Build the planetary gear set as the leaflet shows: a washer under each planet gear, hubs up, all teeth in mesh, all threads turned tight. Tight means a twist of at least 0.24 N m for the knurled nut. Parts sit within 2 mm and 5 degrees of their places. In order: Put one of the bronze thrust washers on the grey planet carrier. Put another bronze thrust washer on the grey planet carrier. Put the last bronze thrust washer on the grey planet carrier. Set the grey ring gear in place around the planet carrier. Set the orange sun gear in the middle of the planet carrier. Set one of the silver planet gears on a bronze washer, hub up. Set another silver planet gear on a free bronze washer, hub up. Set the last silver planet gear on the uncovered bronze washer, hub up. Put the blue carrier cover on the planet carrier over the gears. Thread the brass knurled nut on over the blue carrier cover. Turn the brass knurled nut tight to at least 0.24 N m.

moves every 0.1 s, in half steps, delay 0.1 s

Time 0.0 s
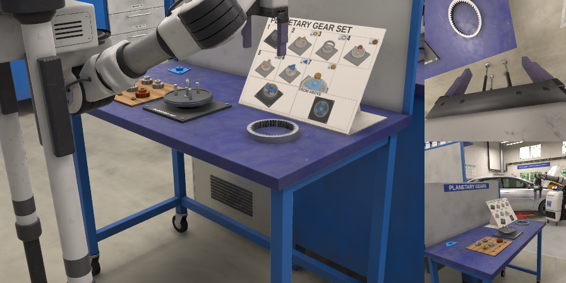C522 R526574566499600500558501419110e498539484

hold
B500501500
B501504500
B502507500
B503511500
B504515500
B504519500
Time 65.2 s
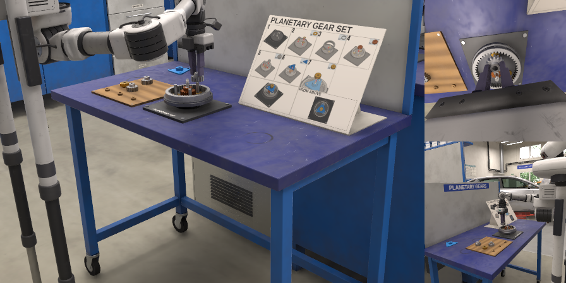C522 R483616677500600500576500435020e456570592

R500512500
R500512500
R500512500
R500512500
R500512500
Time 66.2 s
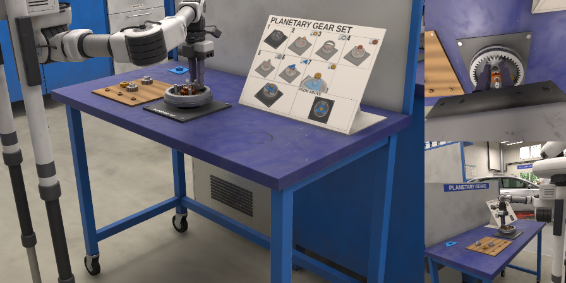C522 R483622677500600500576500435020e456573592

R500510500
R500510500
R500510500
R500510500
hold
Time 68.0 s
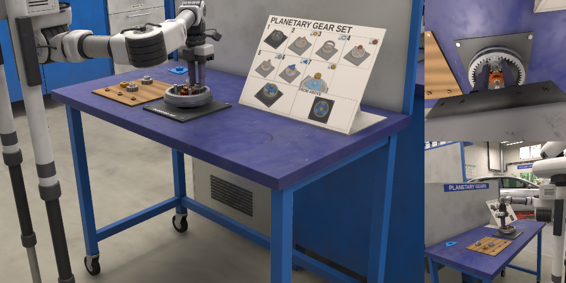C522 R483623677500600500576500435027e456574592

R465436525
R442462544
R423492558
R411512563
R411514565
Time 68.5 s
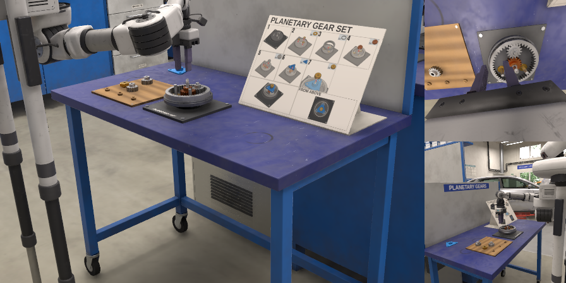C522 R469613686500600500576500435034e458567597

R411514565502500500500
R411512565
R411512565
R411512565
R411514565
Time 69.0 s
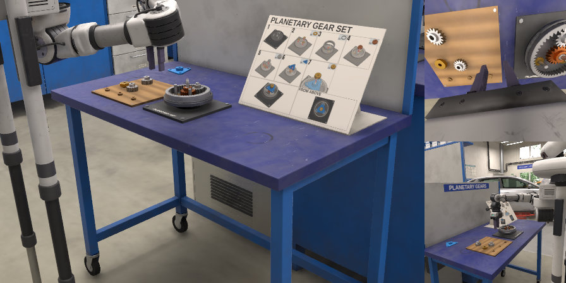C522 R446617703500600500576500435034e466565613

R413514564
R416518560
R426522554
R450530538
R475534517
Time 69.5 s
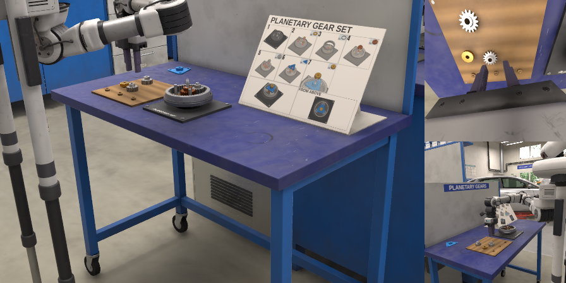C522 R425621717500600500576500435034e470563638

R493524504
hold
hold
hold
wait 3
R502516500
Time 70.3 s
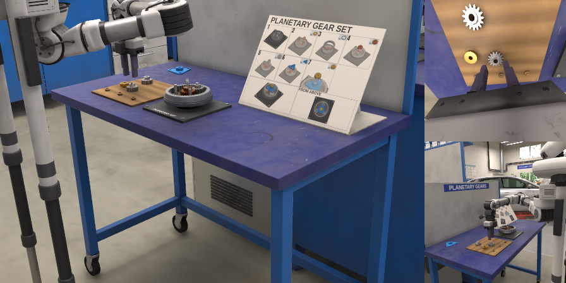C522 R424625719500600500576500435034e471564642

R502530499
R500534498
R500528500
R500524500
R500518500
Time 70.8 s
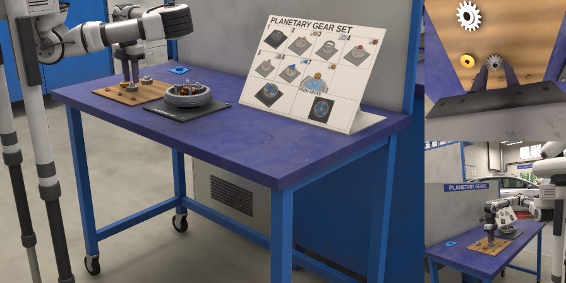C522 R424631718500600500576500435034e471567642

R500510500
hold
hold
R500500500500500500475
hold
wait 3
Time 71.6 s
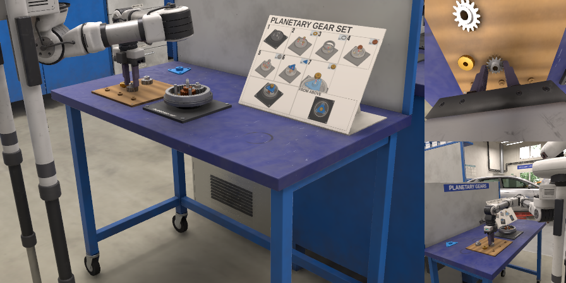C522 R424634718500600500576500435034e471568642

hold
hold
hold
R500476500
R502450499
R506420493
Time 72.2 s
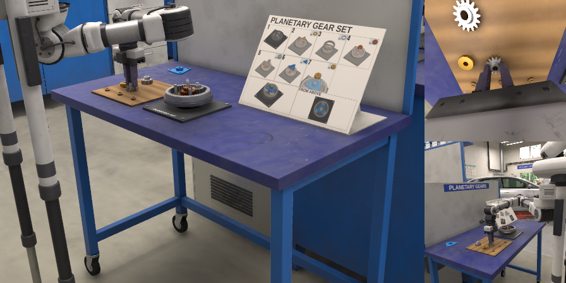C522 R424632718500600500576500435020e471568642

R511404486
R531412464500502500500
R553434441500506500500
R570462422500508500500
R575482415500510500500
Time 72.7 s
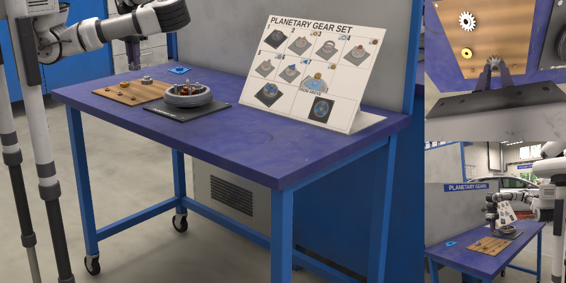C522 R430612712500600501575500434020e469560630

R578494412498510501500
R578496412498510500500
R578496412498508500500
R578496414498508500500e448502406
R580496414498510500500e441482412
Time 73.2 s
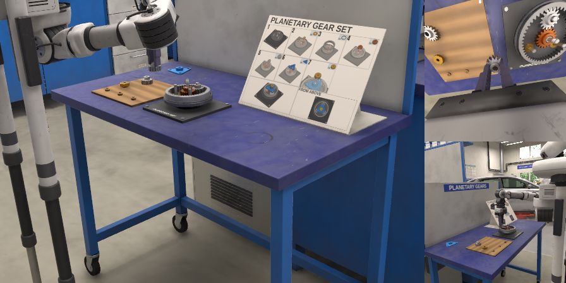C522 R450609690500600500570501428020e460565601

R580494412500510500500e440488422
R578494412500508498500
R575496415500508500500
R564506427498508500500
R550520444498506500500
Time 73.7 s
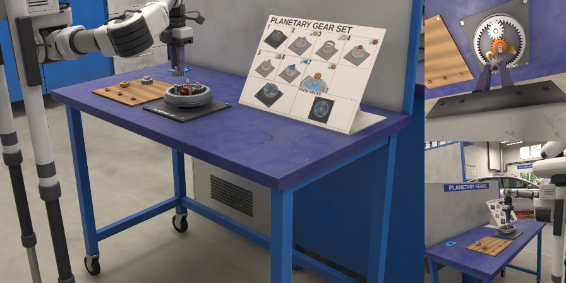C522 R470608668499600501564501423020e447565582

R530534468
R513538487
R500526498
hold
R500500502
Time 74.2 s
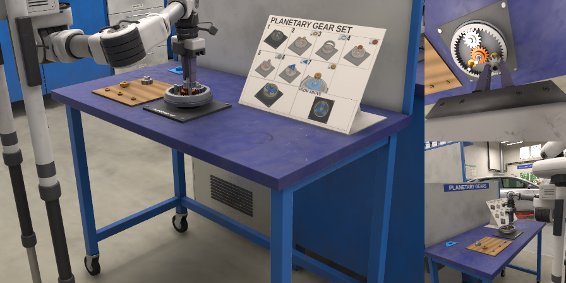C522 R477615660499600500562500421020e443570578

hold
hold
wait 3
R500502500
R498506500
R498510500
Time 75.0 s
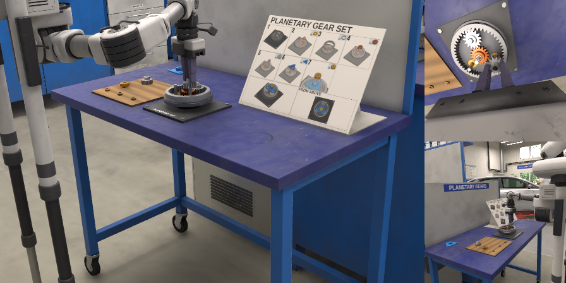C522 R477616660500600500562500421020e444570578

R499512498
R500512498
R500512500
R500510500
R500510500
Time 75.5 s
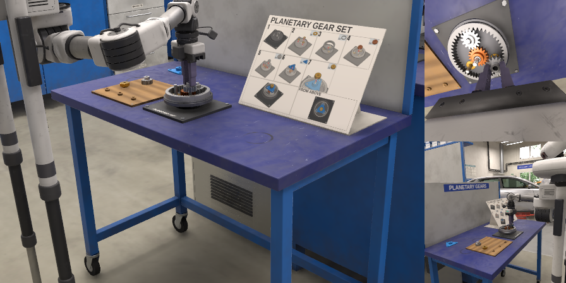C522 R477619660500600500562500421020e443572578

R500512500
R500512500
R500512500
R500510500
R500510500
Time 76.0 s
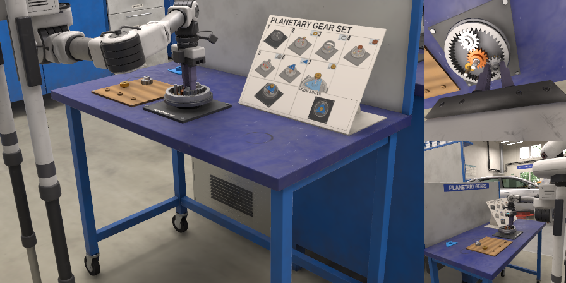C522 R477622660500600500562500421020e443574577

R500510500
R500512500
R500512500
R500508500
hold
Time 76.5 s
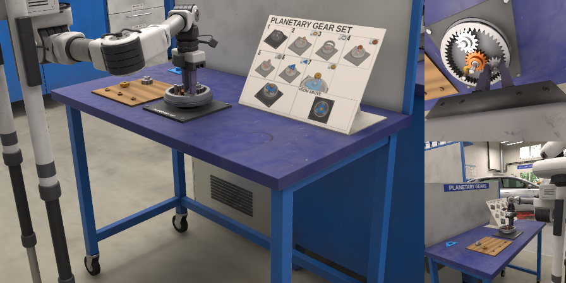C522 R477625660500600500562500421020e443575577

R500502500
hold
hold
hold
R500502500500500500510
R500502500500500500507
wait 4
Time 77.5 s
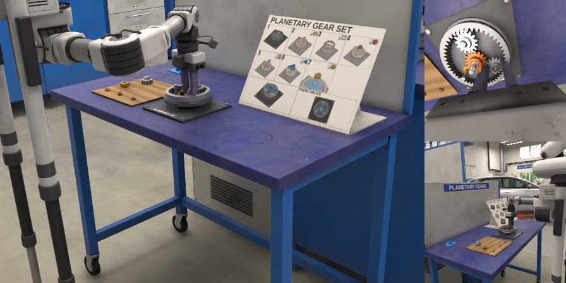C522 R477625660500600500562500421030e443575577

hold
hold
hold
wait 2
R500480500
R498458501500500500507
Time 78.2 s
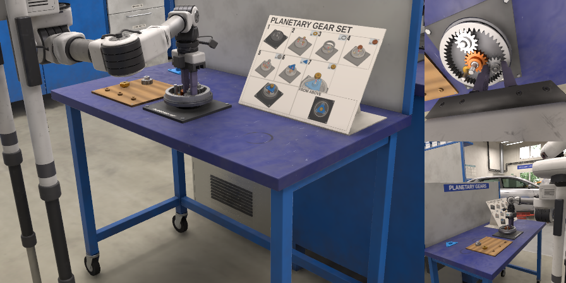C522 R477625660500600500562500421027e443575577

R492436515
R484432533
R469456561
R458488583
R451508593
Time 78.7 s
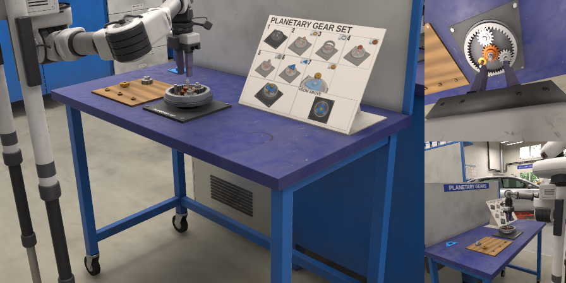C522 R473612669500600500562500421034e447568582

R451512595
R451510595
R451510595
R451510595
R451510595
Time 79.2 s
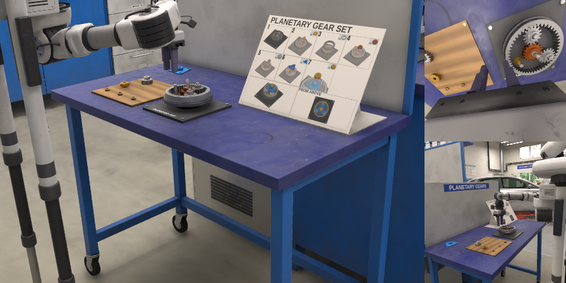C522 R460615693500600499562500421034e460564601

R451510595
R451510593
R451510595
R451508595502500499500
R451510595
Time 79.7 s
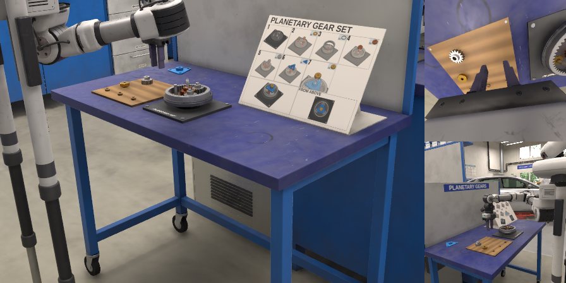C522 R447618717500600499562500421034e469562627

R451510593502500500500
R455514588
R461520579
R474530551
R488534526
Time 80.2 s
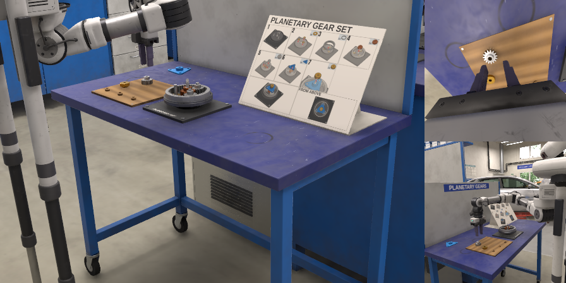C522 R436621737500600499562500421034e470562654

R497524505
hold
hold
hold
hold
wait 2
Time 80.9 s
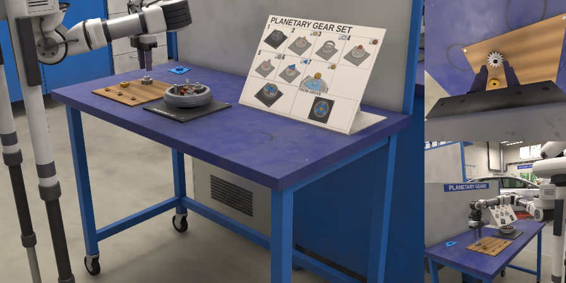C522 R434625740500600500562500421034e470564657

R500514500
R502528500
R502534500
R500530500
R498524500
R500518500
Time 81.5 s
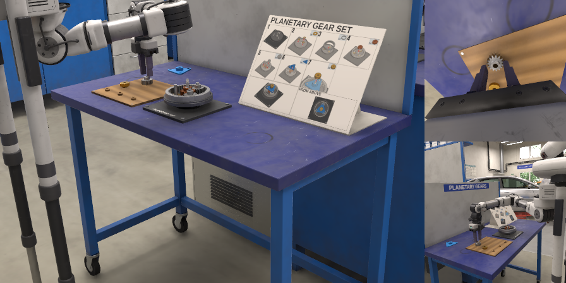C522 R435631740500600500562500421034e470567657

R502510500
R500504500
hold
R500500500500500500475
R500500500
hold
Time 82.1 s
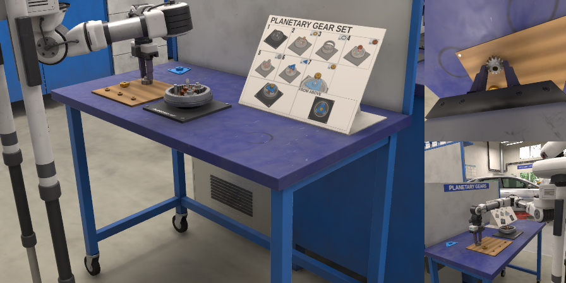C522 R435634740500600500562500421034e470568658

hold
hold
hold
hold
hold
R500478500
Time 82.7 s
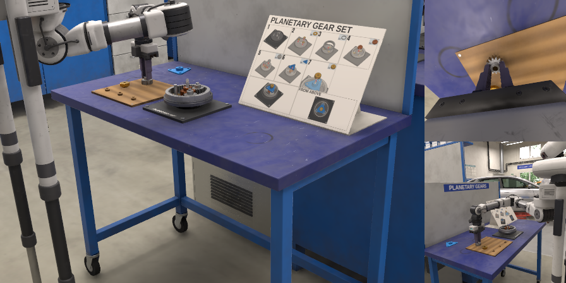C522 R435634740500600500562500421019e470568658

R500454500
R501424496
R506408485
R517410461
R530428435
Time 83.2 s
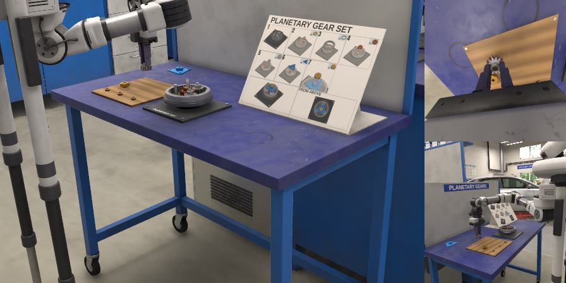C522 R435618738500600500562500421019e469561655

R539458415500502500500
R543480403
R545492398498502500500
R545494398
R545496398
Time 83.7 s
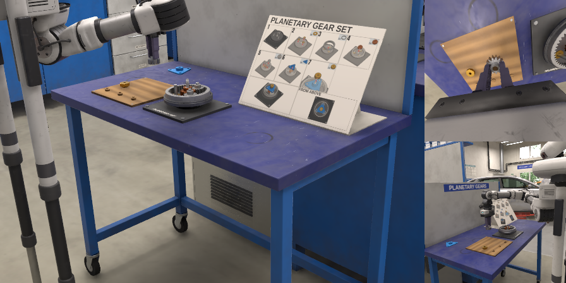C522 R446610715500600501561500421019e469558631

R547496398500502502500
R547494398
R545494398498502500500
R545494398
R544498401498502500500
